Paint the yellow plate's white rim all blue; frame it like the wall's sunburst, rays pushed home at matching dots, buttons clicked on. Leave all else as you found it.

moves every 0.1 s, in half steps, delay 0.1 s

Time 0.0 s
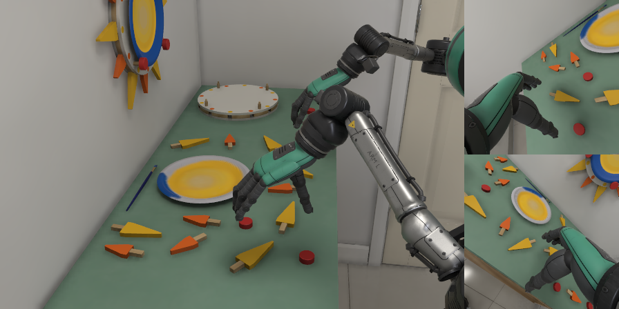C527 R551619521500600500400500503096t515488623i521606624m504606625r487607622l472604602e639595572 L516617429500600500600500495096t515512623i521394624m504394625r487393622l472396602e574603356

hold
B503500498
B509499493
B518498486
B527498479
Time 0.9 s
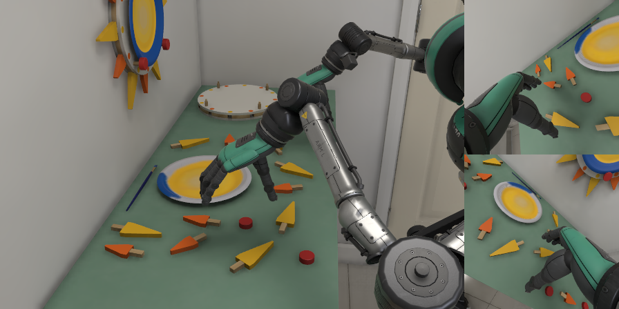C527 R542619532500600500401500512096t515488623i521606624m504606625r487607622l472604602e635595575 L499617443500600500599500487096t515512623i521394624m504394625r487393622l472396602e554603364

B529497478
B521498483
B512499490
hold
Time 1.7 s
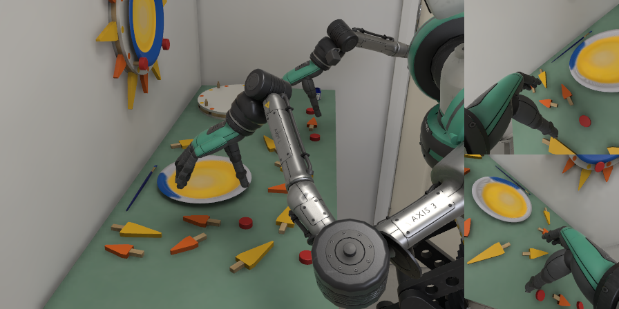C527 R538618540500600500402500518096t515488623i521606624m504606625r487607622l472604602e632595577 L489617453500600500598500481096t515512623i521394624m504394625r487393622l472396602e535603373

hold
hold
R502498499 L502498499
hold
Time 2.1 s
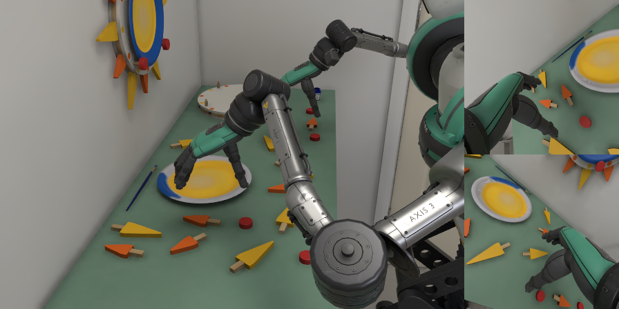C527 R537619540500600500402500518096t515488623i521606624m504606625r487607622l472604602e632595577 L488617453500600500598500481096t515512623i521394624m504394625r487393622l472396602e535603373

hold
R506502522t500502501i500498501m500497500r500497500l500498501
R514506547t500508501i500492501m500492500r500492500l500494503
R524510575t500511501i500489501m500488500r500488500l500492504
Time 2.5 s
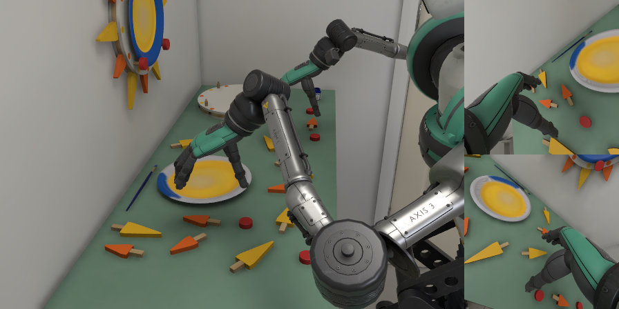C527 R538619542500600500402500518096t515489623i521605625m504605625r488605622l472603603e632597577 L488617453500600500598500481096t515512623i521394624m504394625r487393622l472396602e535603373

R530512592t500512500i500487500m500488500r500488500
R533514604t500512500i500489500m500488500r500488500l500496502
R535514608t500512500i500488500m500488500r500488500l501493503
R534514610t500507500i500497500m500498500r500494500l501491503
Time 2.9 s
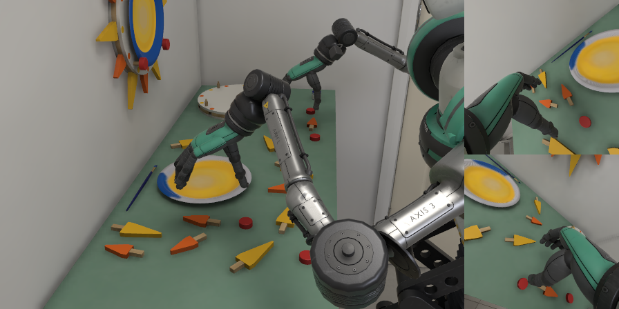C527 R543621561499600500402500518071t515504624i521589625m504590625r488590622l472596607e641610568 L489617454500600500598500481096t515512623i521394624m504394625r487393622l472396602e535603373

R534514610t501523498i500489499m500495499r500495500l501490502
R533514608t500503500i500497500m500496500
R533512608t501515499i500491500m500493500
R533512608t499492501i500502501m500498501r500499500e505492502
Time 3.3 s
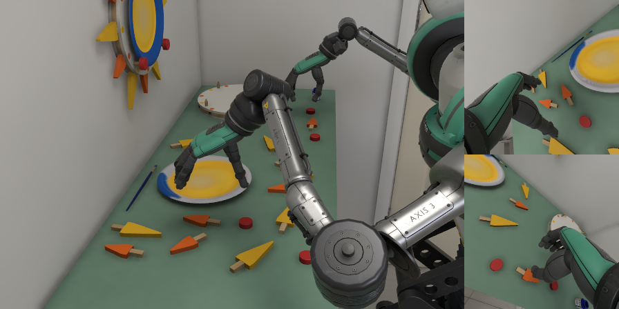C527 R550624583500600500402500518048t515518624i521580625m504583625r488583622l473585609e646614563 L489617453500600500598500481096t515512623i521394624m504394625r487393622l472396602e535603373

R533512608i500502500
R533512608m500501500
R533514608t500496500
R533512608
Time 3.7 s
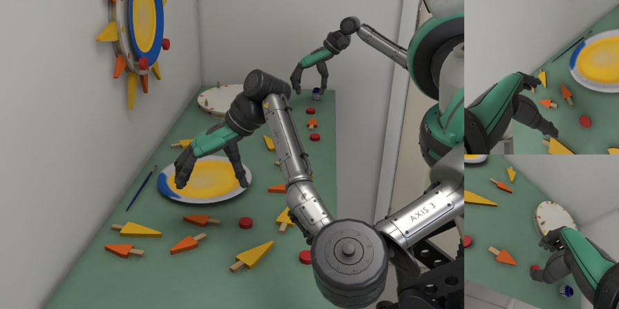C527 R556626605499600500402499518054t515513625i521581625m504582626r488583622l473585609e646613564 L489617454500600500598500481096t515512623i521394624m504394625r487393622l472396602e535603373

R533512608501502497500
R532512607
R530512603
R526512590
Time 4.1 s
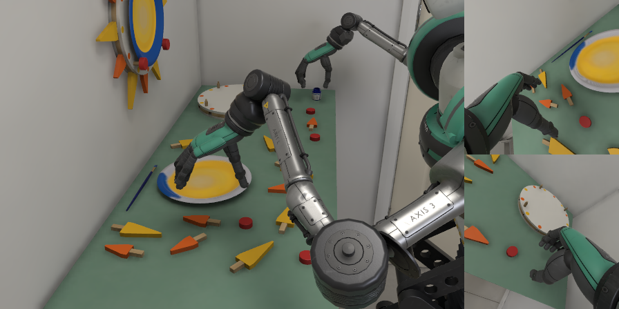C527 R563629627500600499402500518055t515512625i521582625m504582625r488583622l473585609e642609568 L489617454500600500598500481096t515512623i521394624m504394625r487393622l472396602e535603373

R522508572
R515504548
R510502529
R504500513
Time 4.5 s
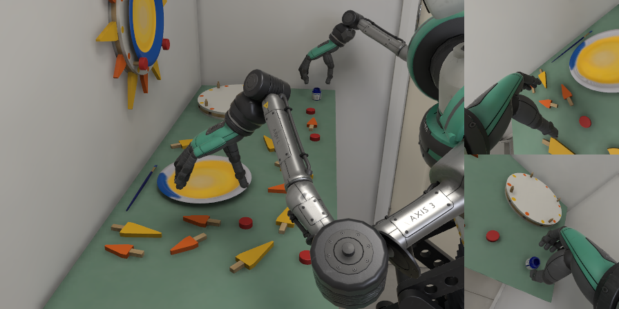C527 R567631640500600500402500519055t515512625i521582625m504582625r488583622l473585609e638603573 L489617454500600500598500481096t515512623i521394624m504394625r487393622l472396602e535603373

hold
hold
hold
R499520503
R499540507
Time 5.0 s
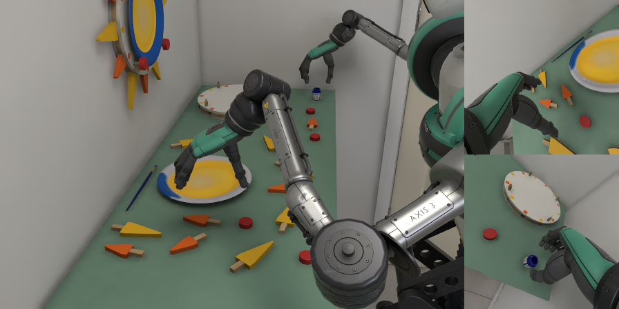C527 R567631641500600500402500519055t515512625i521582625m504582625r488583622l473585609e637603573 L489617454500600500598500481096t515512623i521394624m504394625r487393622l472396602e535603373

R501548506e501506497
R500542504
R500538500
R500532500
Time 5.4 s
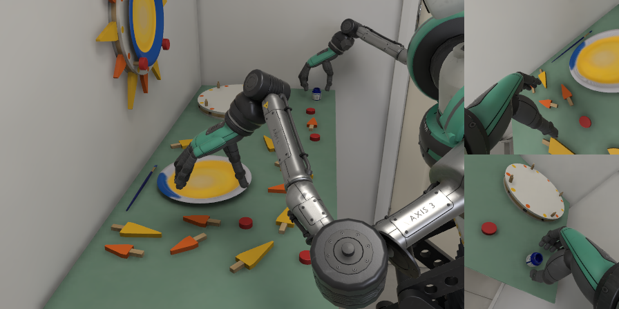C527 R567639643501600500402501519055t515512625i521582625m504582625r488583622l473585609e637604573 L489617454500600500598500481096t515512623i521394624m504394625r487393622l472396602e535603373

R500520500
hold
hold
Rt500503500i500497500m500497500r500497500l500497500
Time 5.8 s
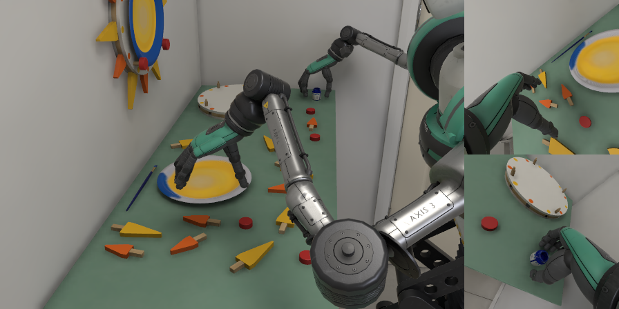C527 R567644643500600500402500519055t515512625i521582625m504582625r488583622l473585609e637605572 L489617454500600500598500481096t515512623i521394624m504394625r487393622l472396602e535603373

Rt500505500i500495500m500495500r500495500l500495500
Ri500495500m500495500r500495500l500495500
Rt500504500i500495500m500495500r500495500l500495500
Rt500504500i500495500m500495500r500495500l500495500
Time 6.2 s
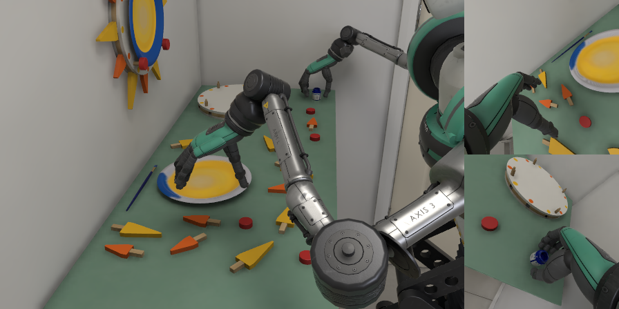C527 R567643643500600500402500519046t515516625i521577625m504577625r488578622l473580609e637605572 L489617454500600500598500481096t515512623i521394624m504394625r487393622l472396602e535603373

Rt500504500i500495500m500495500r500495500l500495500
Rt500504500i500495500m500495500r500495500l500495500
Rt500505500i500495500m500495500r500495500l500495500
Rt500505500i500495500m500495500r500495500l500495500
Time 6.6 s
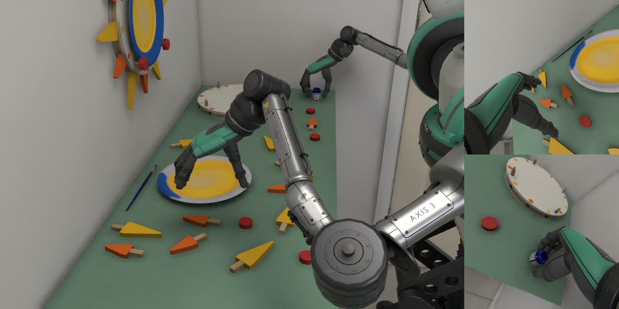C527 R567643643500600500402500519036t515520625i521571625m504571625r488572622l473574609e637605572 L489617454500600500598500481096t515512623i521394624m504394625r487393622l472396602e535603373

Rt500505500i500495500m500495500r500495500l500495500
Rt500505500i500495500m500495500r500495500l500495500
Rt500502500i500497500m500495500r500495500l500495500
Rt500500499i500500499m500495500r500495500l500495500
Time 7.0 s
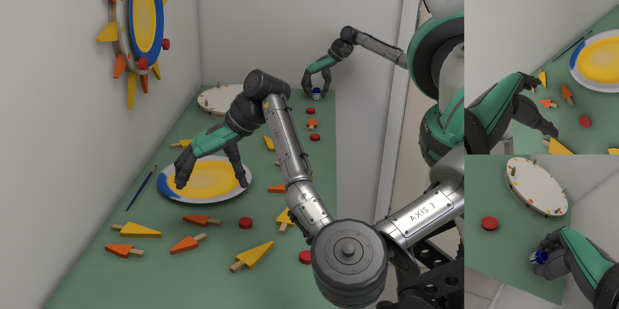C527 R567643643500600500402500519027t515525625i521567626m504565625r488566622l473567609e637605572 L489617454500600500598500481096t515512623i521394624m504394625r487393622l472396602e535603373

Rm500497500r500495500l500495500
Rt500508498i500496499m500500499r500495500l500496500
Rt501513498i500494499m500500499
Rt500510499i500495500
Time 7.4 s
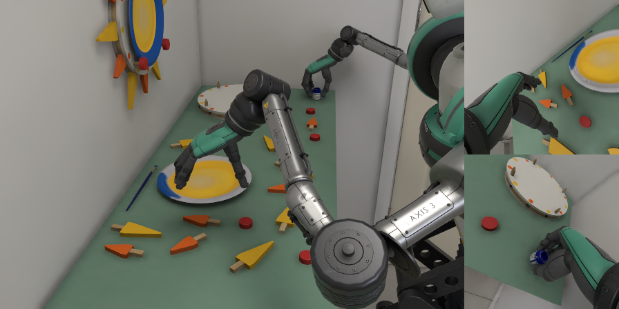C527 R567643643500600500402500519026t515525624i521566625m504564626r488560622l473562609e637605572 L489617454500600500598500481096t515512623i521394624m504394625r487393622l472396602e535603373

Rt501509499i500494499m500497499
hold
Rt501509498
Ri499493498
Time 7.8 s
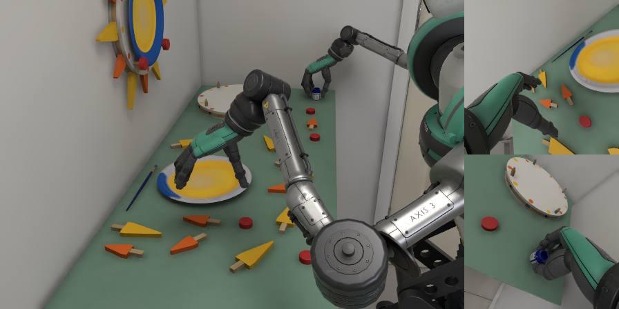C527 R567643643500600500402500519025t515526625i521566626m504564625r488559622l473561609e637605572 L489617453500600500598500481096t515512623i521394624m504394625r487393622l472396602e535603373

Rt501510498
R500494500
R500484500
R499468498t501511498
R498454496i500493498
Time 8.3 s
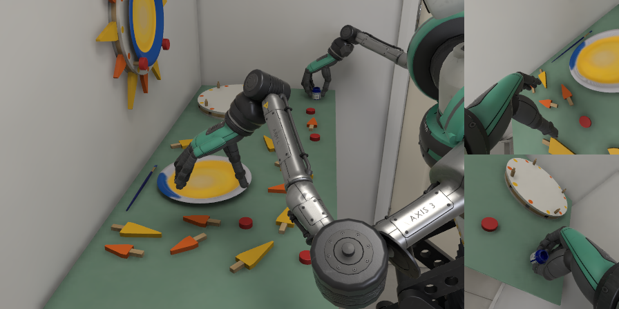C527 R567642643500600500402500519024t515526625i521566625m504564625r488559622l473561609e637605572 L489617454500600500598500481096t515512623i521394624m504394625r487393622l472396602e535603373

R488452475
R471466441500502500500t501511497i500492498
R456484410500504500500
R450494398498506501500t501512497
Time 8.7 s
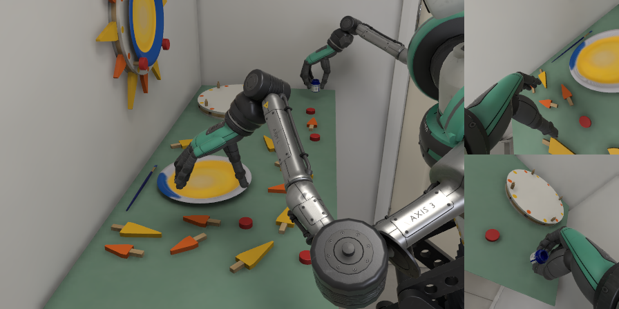C527 R564634637500600500402500519024t515526625i521566625m504564625r488559622l473561609e638605572 L489617454500600500598500481096t515512623i521394624m504394625r487393622l472396602e535603373

R449498396498506501500e524524477
R449500396498506501500
R449500396500506500500i499491498
R449500396500506500500
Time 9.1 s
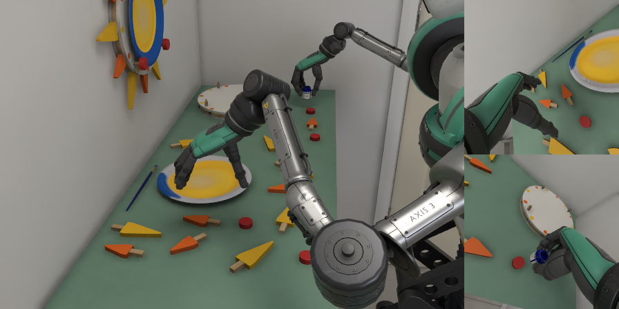C527 R554634617500600500403500523024t515526624i521566625m504564625r488559622l473561609e643610567 L489617453500600500598500481096t515512623i521394624m504394625r487393622l472396602e535603373

R449500396
R449500396498504501500
R449500396498506501500
R449500396498506501500e485490514
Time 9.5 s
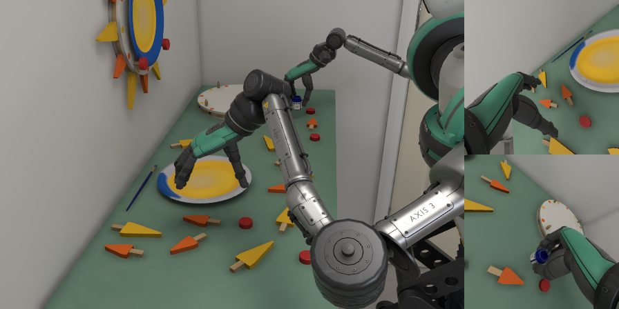C527 R544634595501600500404500527024t515526624i521566626m504564625r488559622l473561609e643612566 L489617453500600500598500481096t515512623i521394624m504394625r487393622l472396602e535603373

R449500396500506500500e477482520
R447500397500506500500e467476527
R447498397499506503500e455470531
R448500394499506503500e445464534
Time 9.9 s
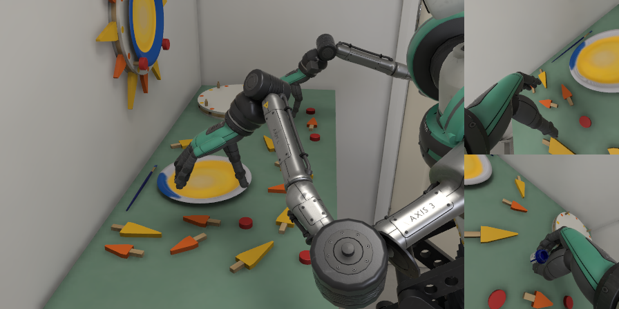C527 R534634574501600500405501531024t515526624i521566626m504564625r488559622l473561609e638609569 L489617454500600500598500481096t515512623i521394624m504394625r487393622l472396602e535603373

R448498394e429460533
R450498398500506500500e415488517
R451504399498506501500e407534492
R449504400498506501500
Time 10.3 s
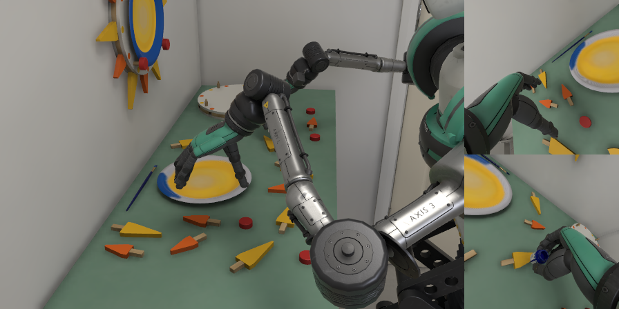C527 R524635554501600501406500534024t515526624i521566626m504564625r488559622l473561609e625603576 L489617453500600500598500481096t515512623i521394624m504394625r487393622l472396602e535603373

R459516416
R473528444
R489538474
R498532492
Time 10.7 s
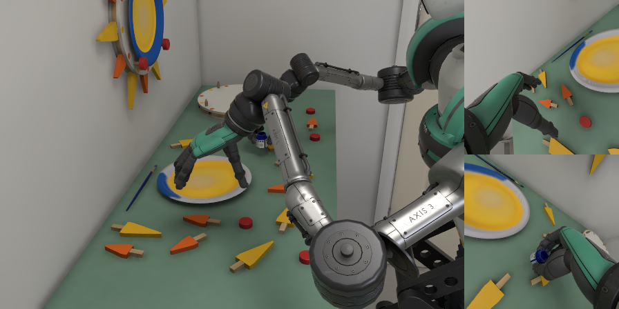C527 R516638537501600500407501537024t515526624i521566626m504564625r488559622l473561609e609614570 L488617453500600500598500481096t515512623i521394624m504394625r487393622l472396602e535603373

R502522499
R502516499
R500512500
hold
